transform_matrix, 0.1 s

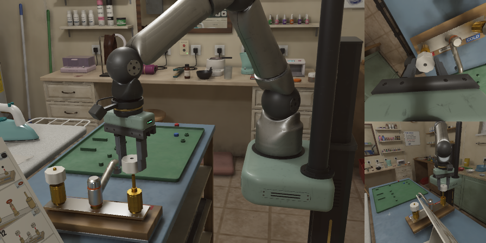R 364 426 173, 0 0 -100, 95 -30 0, 45. Base. Camera 48 1176 538, 24 -92 -32, -97 -24 -3
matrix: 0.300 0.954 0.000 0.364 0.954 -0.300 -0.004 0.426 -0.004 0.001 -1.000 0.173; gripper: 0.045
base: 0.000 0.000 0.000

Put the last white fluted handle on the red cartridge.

matrix: 0.300 0.954 0.000 0.364 0.954 -0.300 -0.004 0.426 -0.004 0.001 -1.000 0.167; gripper: 0.035
